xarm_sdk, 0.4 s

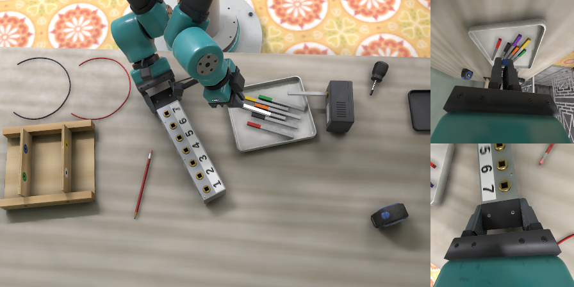R 671 -74 24, 73 34 -59, 42 -91 0, 60. L 715 101 106, 15 39 -91, -97 23 -6, 7. Camera 1185 68 1140, -33 -2 -94, 5 100 -3
right.set_servo_cartesian([671.1, -74.1, 24.0, 180.0, -53.6, 24.8])
right.set_gripper_position(542)
left.set_servo_cartesian([715.2, 100.9, 105.9, -176.1, 24.4, -101.4])
left.set_gripper_position(66)

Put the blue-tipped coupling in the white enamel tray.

right.set_servo_cartesian([671.5, -74.2, 23.3, 180.0, -53.5, 24.6])
right.set_gripper_position(452)
left.set_servo_cartesian([719.3, 127.3, 64.5, -179.8, 42.2, -110.9])
left.set_gripper_position(2)
